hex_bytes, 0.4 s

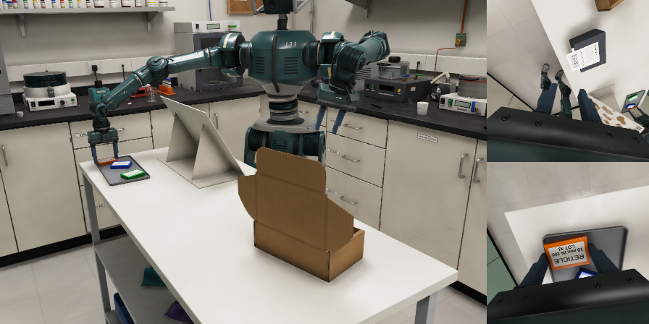R -584 531 1666, -1 100 1, 82 0 57, 74. L 234 305 1202, -23 94 25, -97 -24 2, 40. Base. Camera 555, -1 32 95, 100 3 0

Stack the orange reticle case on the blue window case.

7F08117597FF8048275FE800800800800800800A1F800800800
